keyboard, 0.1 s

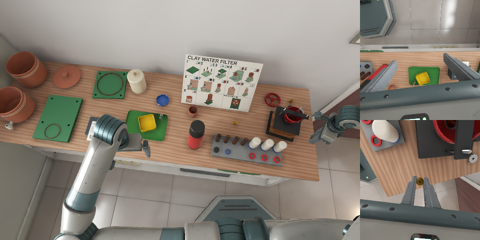R 639 1026 347, 1 100 0, 54 0 84, 19. L -190 832 221, 0 100 0, -100 0 -1, 128. Base. Camera 1827, 0 92 40, 100 0 0

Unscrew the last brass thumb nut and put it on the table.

R> f20 x19
